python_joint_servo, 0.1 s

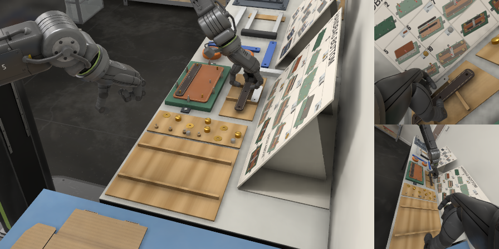R joints 113 70 -102 118 107 -58 -8, 457 -206 205, 0 1 -100, 57 82 1, 39, tips 13 4 97, 13 74 98, 5 37 63, -8 34 55, -18 33 50. L joints 97 40 -119 91 57 -47 71, 618 196 31, -1 0 -100, -100 -1 1, 15, tips 14 -20 90, 14 -59 92, 5 -36 62, -8 -34 55, -18 -33 50. Torso joints 647. Base. Camera 794 -787 663, -27 75 -61, 95 32 -2
right.servo_j([1.978, 1.223, -1.786, 2.067, 1.860, -1.006, -0.143])
right.gripper.move(0.039)
right.move_thumb(0.013, 0.004, 0.097)
right.move_index(0.013, 0.074, 0.098)
right.move_middle(0.005, 0.037, 0.063)
right.move_ring(-0.008, 0.034, 0.055)
right.move_little(-0.018, 0.033, 0.050)
left.servo_j([1.698, 0.707, -2.069, 1.595, 1.000, -0.813, 1.235])
left.gripper.move(0.015)
left.move_thumb(0.014, -0.020, 0.090)
left.move_index(0.014, -0.059, 0.092)
left.move_middle(0.005, -0.036, 0.062)
left.move_ring(-0.008, -0.034, 0.055)
left.move_little(-0.018, -0.033, 0.050)
torso.move(0.647)
base.move(0.000, 0.000, 0.000)

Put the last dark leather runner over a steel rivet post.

right.servo_j([1.977, 1.223, -1.786, 2.066, 1.861, -1.006, -0.144])
right.move_thumb(0.013, 0.004, 0.096)
right.move_little(-0.018, 0.033, 0.049)
left.servo_j([1.693, 0.706, -2.069, 1.594, 0.989, -0.811, 1.242])
left.move_index(0.015, -0.059, 0.092)
left.move_middle(0.005, -0.037, 0.061)
left.move_ring(-0.009, -0.034, 0.055)
left.move_little(-0.018, -0.032, 0.050)
